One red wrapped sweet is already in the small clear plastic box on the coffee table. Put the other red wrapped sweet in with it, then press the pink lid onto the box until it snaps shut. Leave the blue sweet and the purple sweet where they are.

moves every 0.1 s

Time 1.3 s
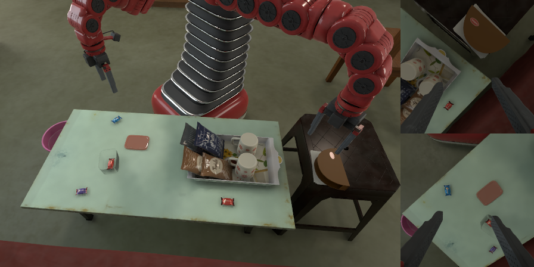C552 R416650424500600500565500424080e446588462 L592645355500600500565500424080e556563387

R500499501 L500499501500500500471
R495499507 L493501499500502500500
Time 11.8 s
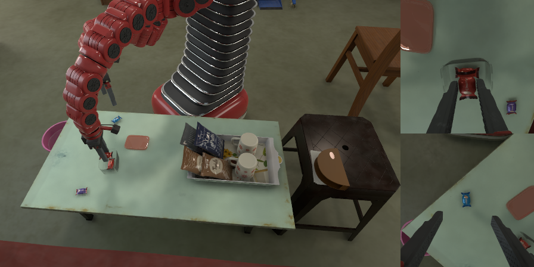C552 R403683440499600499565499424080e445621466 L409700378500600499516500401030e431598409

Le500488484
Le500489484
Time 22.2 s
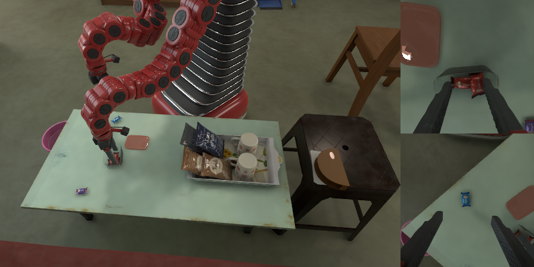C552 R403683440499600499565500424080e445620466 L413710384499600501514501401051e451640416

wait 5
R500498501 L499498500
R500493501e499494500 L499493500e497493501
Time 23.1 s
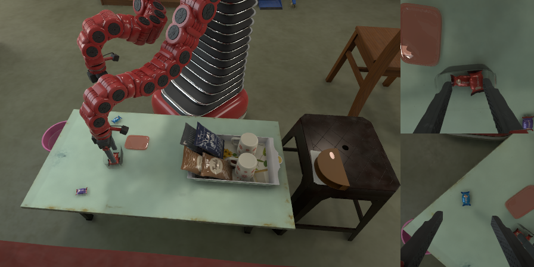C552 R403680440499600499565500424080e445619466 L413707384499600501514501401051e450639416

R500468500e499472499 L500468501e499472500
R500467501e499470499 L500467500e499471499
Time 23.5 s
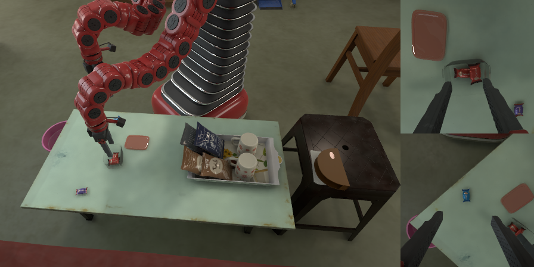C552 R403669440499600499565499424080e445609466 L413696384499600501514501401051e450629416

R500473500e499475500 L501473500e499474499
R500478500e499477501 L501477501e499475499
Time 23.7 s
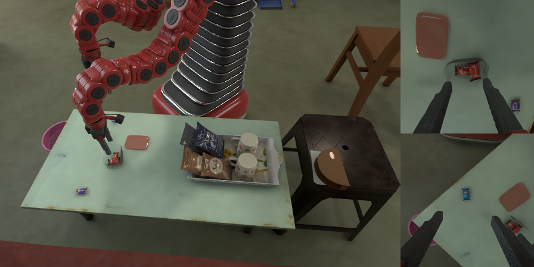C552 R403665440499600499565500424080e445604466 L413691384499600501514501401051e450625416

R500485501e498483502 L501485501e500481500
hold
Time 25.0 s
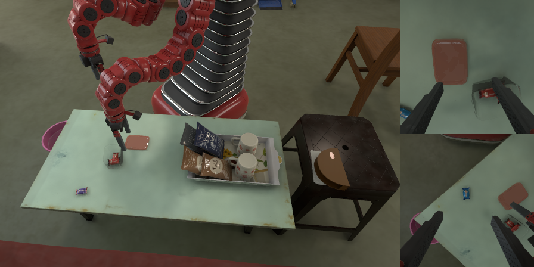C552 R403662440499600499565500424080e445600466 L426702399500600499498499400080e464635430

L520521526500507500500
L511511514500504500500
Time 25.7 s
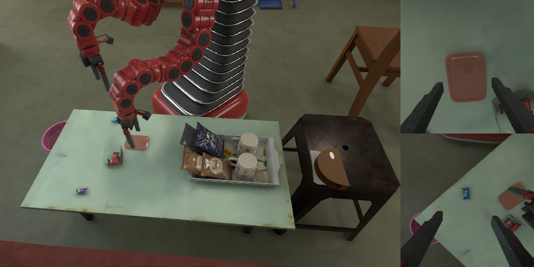C552 R403662440499600499565499424080e445600466 L431708406500600499492499400080e471639436

L500509501
L499518502501500500500
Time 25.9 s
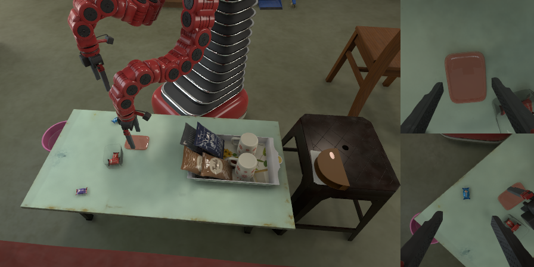C552 R403662440499600499565499424080e445600466 L431709406500600499492499400080e470639436

L500521502
L500519502
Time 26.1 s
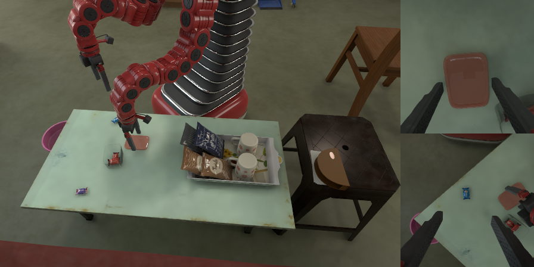C552 R403662440499600499565499424080e445600466 L431714406501600501492501400080e470640435

L500511501
L501505501
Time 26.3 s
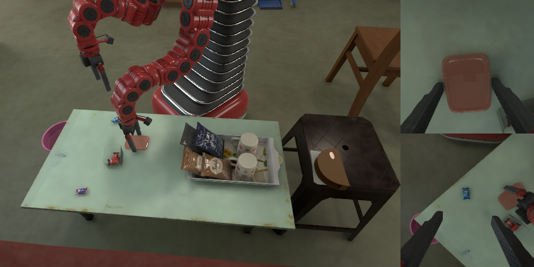C552 R403662440499600499565499424080e445600466 L431717406500600501492501400080e470641435

hold
hold
L500499500500500500460
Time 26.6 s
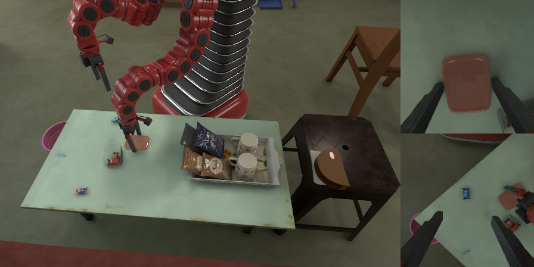C552 R403662440499600499565500424080e445600466 L431717406500600500492501400080e470641436

L500499500500500500460
L500499501500500500460
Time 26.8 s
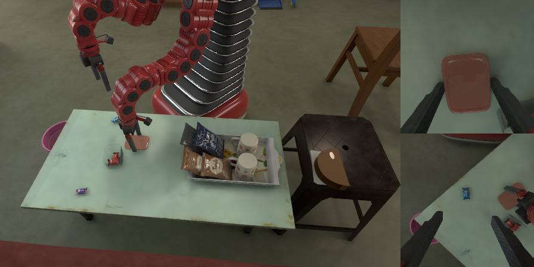C552 R403662440499600499565499424080e445600466 L431717406500600501492501400076e470641435

L500499501500500500490
L500492501499500500490
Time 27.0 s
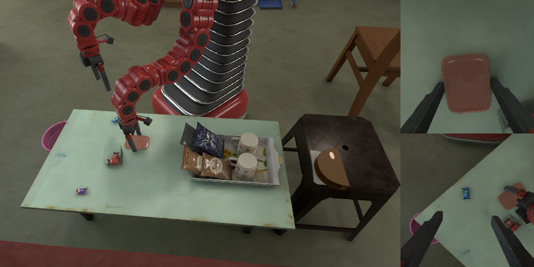C552 R403662440499600499565500424080e445600466 L431717406500600501492501400076e470641436

L500479500499500501490
L500468499497503503500
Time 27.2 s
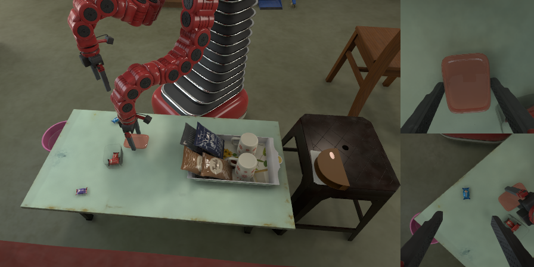C552 R403662440499600499565500424080e445600466 L431713406499600500492499400076e470641436

L500464499496507505500
L497466498494513506500
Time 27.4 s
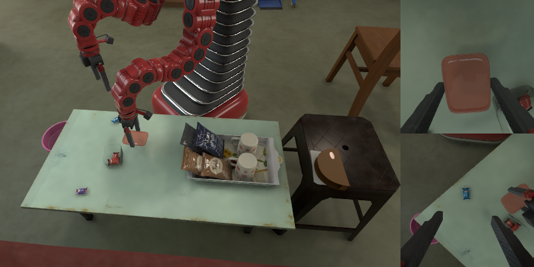C552 R403662440499600499565500424080e445600466 L431708406497600497489497401076e473640437

L497472499494518505500
L497479499495521503500
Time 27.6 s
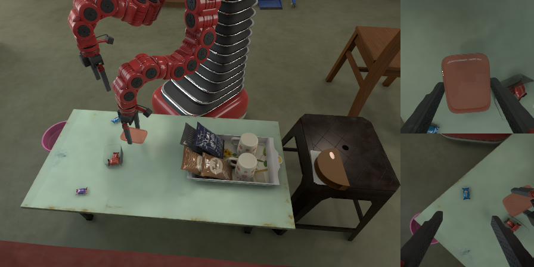C552 R403662440499600499565500424080e445600466 L430702406492599494477492403076e475639438

L496483496495523501500
L495486494496523500500
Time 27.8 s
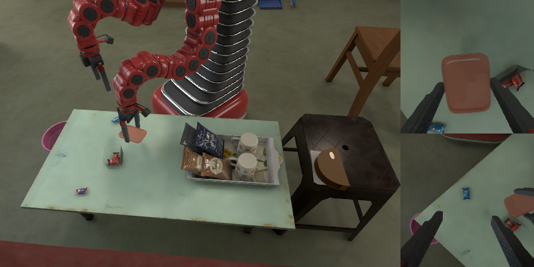C552 R403662440499600499565499424080e445600466 L430700405491599492464489407076e477638437

L493488492496523499500
L491489489497523499500
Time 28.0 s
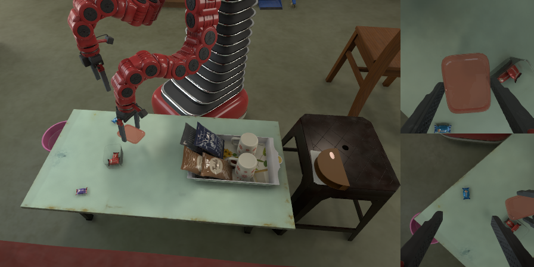C552 R403662440499600499565499424080e445600466 L429698404490599491454488412076e477637435

L488491487498523498500
L486493484498523498500
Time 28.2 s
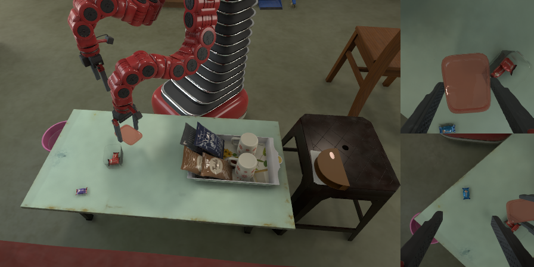C552 R403662440499600499565499424080e445600466 L427697402490599491442487419076e476636432

L485494482499523497500
L483494481499523497500
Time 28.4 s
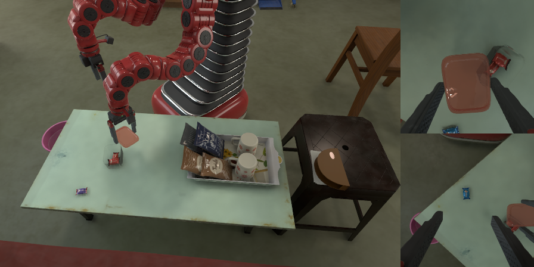C552 R403662440499600499565499424080e445600466 L423696398491599493429488430076e473634428

L485495482501522495500
L486497483502522494500
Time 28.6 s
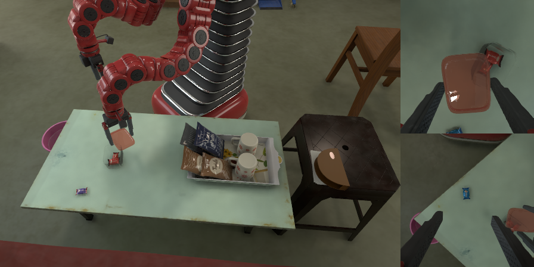C552 R403662440499600499565499424080e445600466 L421696395493600495420491440076e469631425

L487496483503522494500
L487496485503522494500
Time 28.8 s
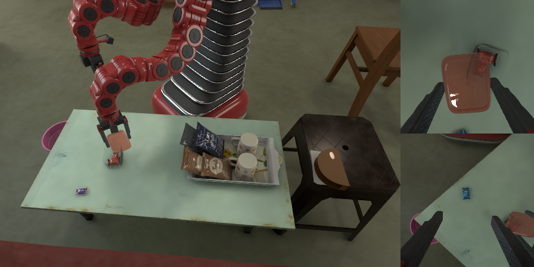C552 R403662440499600499565499424080e445600466 L419696392496600497414495449076e464628421

L487495485502522495500
L487496485501522497500
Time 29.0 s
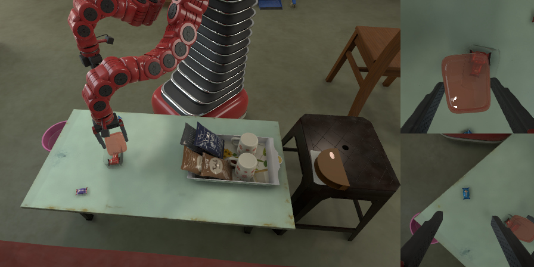C552 R403662440499600499565499424080e445600466 L416695389500600500407500463076e458624418

L487496485500521499500
L487496487500518500500
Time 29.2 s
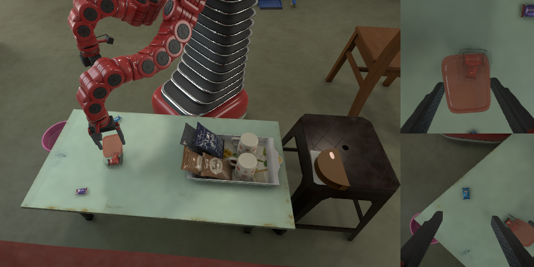C552 R403662440499600499565500424080e445600466 L414695386500600500403500475076e453621417

L491497490499514500500
L495498494499509500500
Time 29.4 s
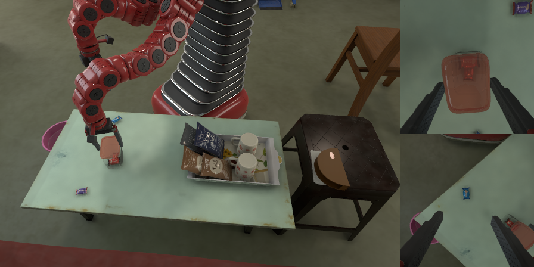C552 R403662440499600499565500424080e445600466 L412695385500600500401500483076e450619416

L497497496499505500500
L499498499
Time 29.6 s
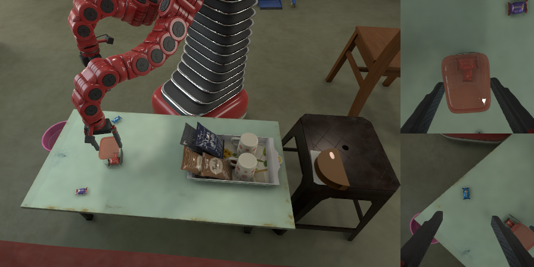C552 R403662440499600499565500424080e445600466 L412694384500600500401500486076e449618416

hold
hold
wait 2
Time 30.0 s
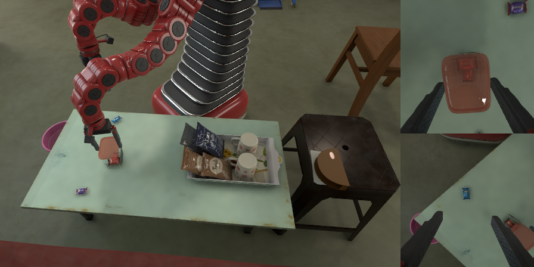C552 R403662440499600499565499424080e445600466 L412694384500600500401500486076e449618416

L500506500
L500512500
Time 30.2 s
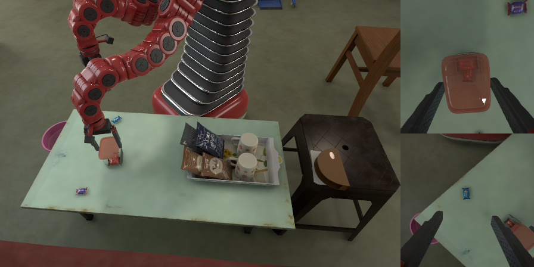C552 R403662440499600499565499424080e445600466 L412695384500600500401500486076e449618416

L500517501
L501518502
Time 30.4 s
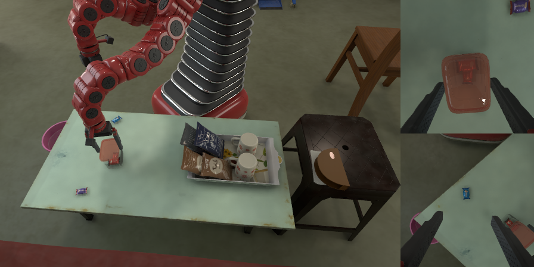C552 R403662440499600499565500424080e445600466 L412698384501600500401501486076e448618416

L499515501
L500512501
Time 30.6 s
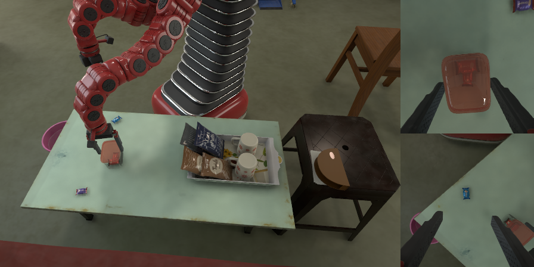C552 R403662440499600499565499424080e445600466 L412701384501600500401501486076e447619416

L500508501
L500505500
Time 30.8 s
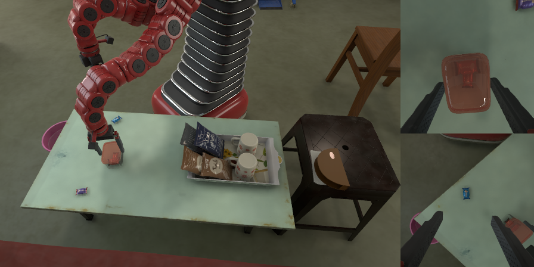C552 R403662440499600499565500424080e445600466 L412703384501600500401501486076e446619417

L500504500500499501500
L500503500
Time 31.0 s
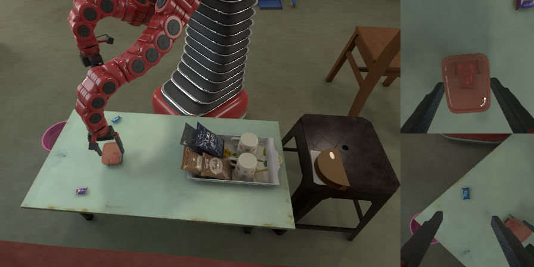C552 R403662440499600499565499424080e445600466 L411704384500600500401500486076e446619417

hold
hold
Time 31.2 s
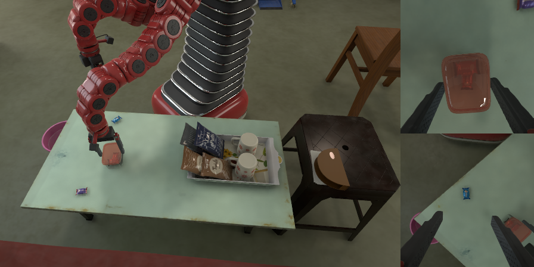C552 R403662440499600499565499424080e445600466 L411705384500600500401500485076e446619416

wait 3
L501500501
hold
hold
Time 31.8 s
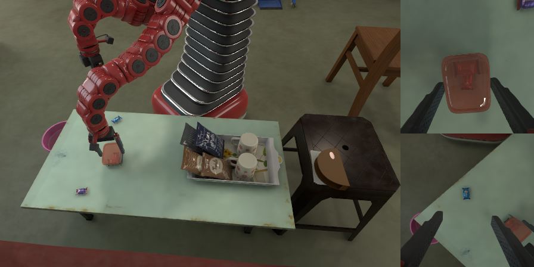C552 R403662440499600499565499424080e445600466 L412705384500600500401500485076e446620417

L501502501
L501504501
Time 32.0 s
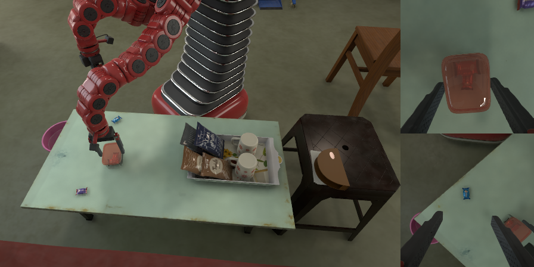C552 R403662440499600499565499424080e445600466 L412705384500600500401500485076e446620417

L501507501
L501509501
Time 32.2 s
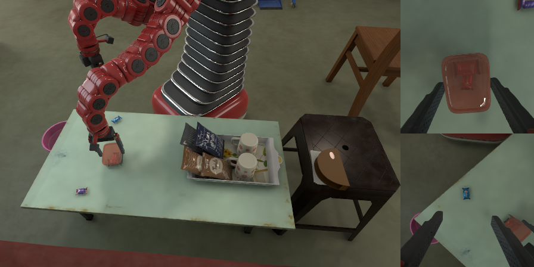C552 R403662440499600499565499424080e445600466 L412705384500600500401500485076e445619416

L501509501
L501509501
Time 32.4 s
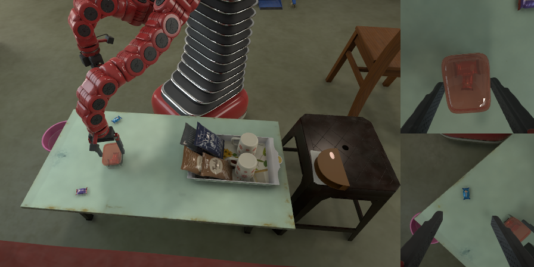C552 R403662440499600499565499424080e445600466 L412705384500600500401500485076e445619416

hold
hold
L501505501
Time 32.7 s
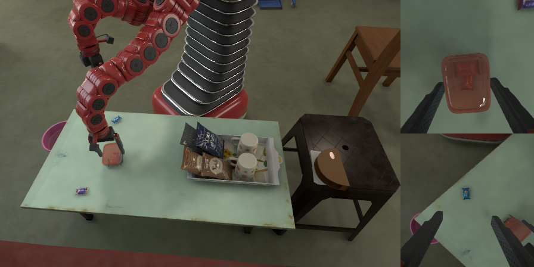C552 R403662440499600499565499424080e445600466 L411705384500600500401500485076e444618416

L501501501
L501498501
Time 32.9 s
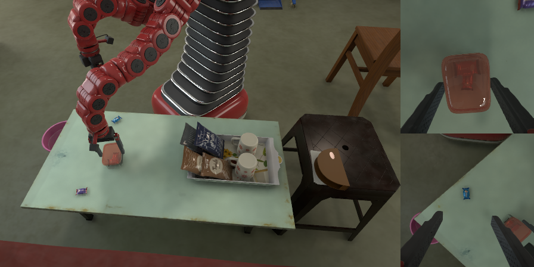C552 R403662440499600499565499424080e445600466 L411705384500600500401500485076e445619416

L501495501
L501495501
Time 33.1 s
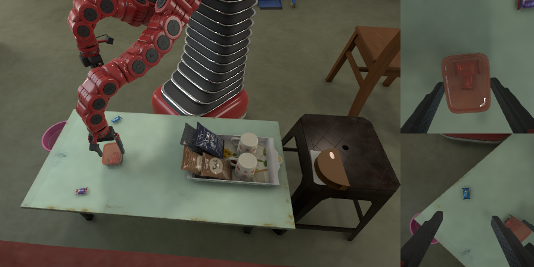C552 R403662440499600499565499424080e445600466 L412705384500600500401500485076e446620417

hold
hold
hold
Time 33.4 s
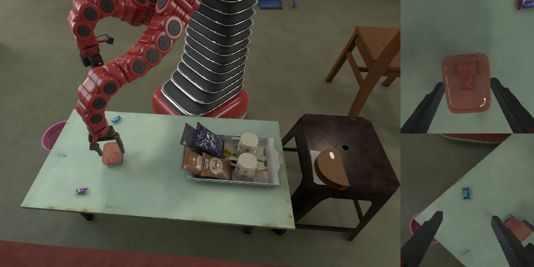C552 R403662440499600499565500424080e445600466 L412704384500600500401500485076e446620416

hold
hold
L500498500
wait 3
L500500500
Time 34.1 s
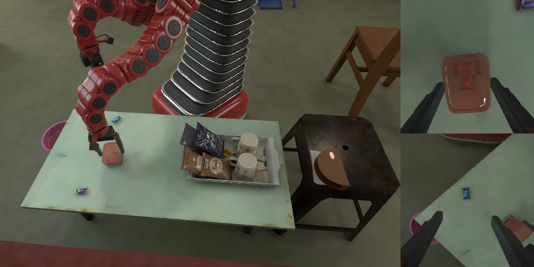C552 R403662440499600499565499424080e445600466 L412704384500600500401500485076e446620416

L500502501
L500502501
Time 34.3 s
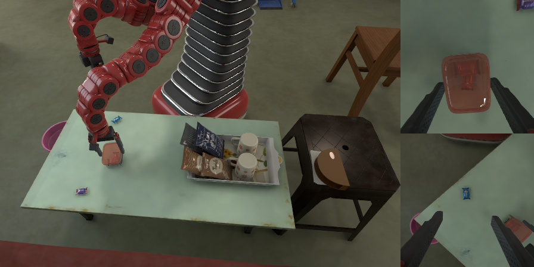C552 R403662440499600499565500424080e445600466 L412704384500600500401500485076e446620416

L501502501
hold
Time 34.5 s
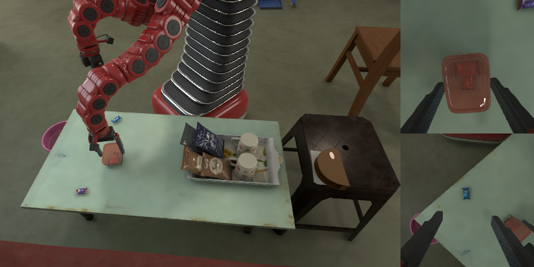C552 R403662440499600499565499424080e445600466 L411705384500600500401500485076e446620416

hold
L500500500500500500514
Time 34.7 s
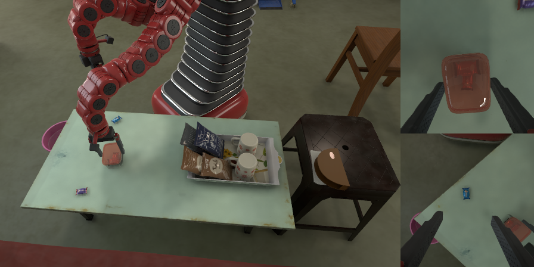C552 R403662440499600499565499424080e445600466 L412705384500600500401500485076e446620416

hold
hold
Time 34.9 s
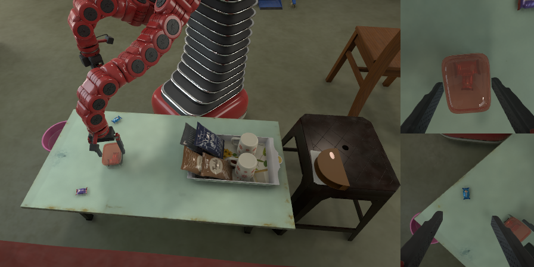C552 R403662440499600499565499424080e445600466 L411705384500600500401500485080e445619416

hold
L501496501
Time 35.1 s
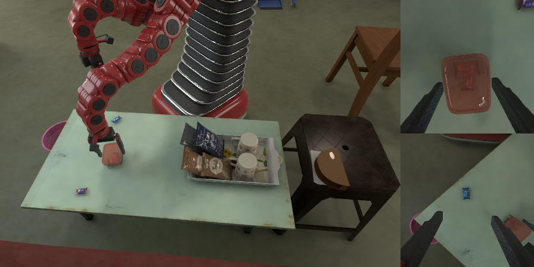C552 R403662440499600499565499424080e445600466 L411705384500600500401500485080e445619416

L501484501
L501471501
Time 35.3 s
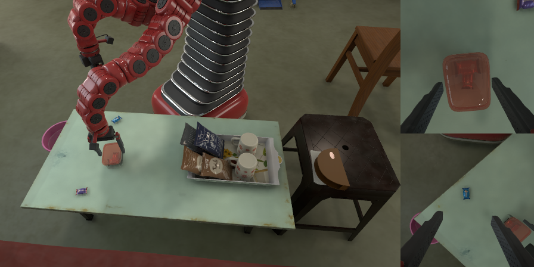C552 R403662440499600499565499424080e445600466 L412703385500600500401500485080e446620416

L500455500
L500448500
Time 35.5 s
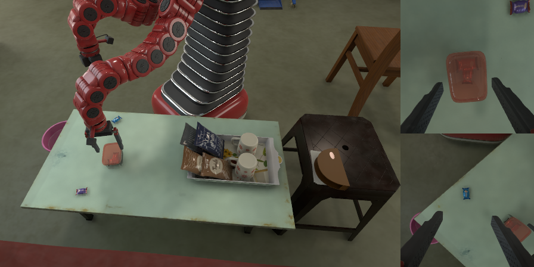C552 R403662440499600499565500424080e445600466 L412695384500600499401499485080e449619416

L500452500
L500463500
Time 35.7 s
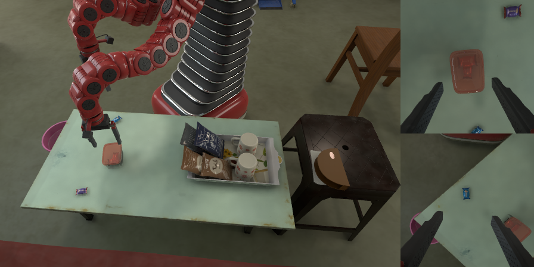C552 R403662440499600499565500424080e445600466 L412687384499600499401499485080e451617415

L499477500
hold
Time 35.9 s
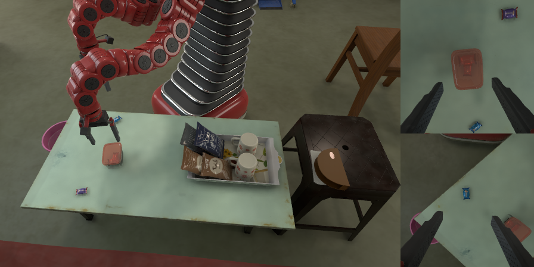C552 R403662440499600499565499424080e445600466 L412684384500600500401500485080e452615414

hold
hold
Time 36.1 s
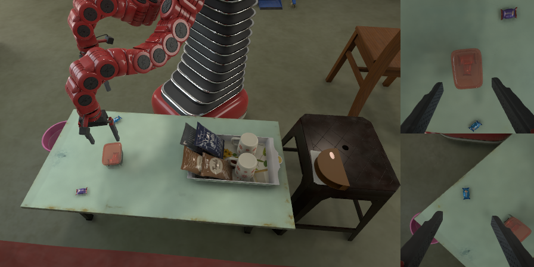C552 R403662440499600499565499424080e445600466 L412683384500600500401500485080e451615414

hold
hold
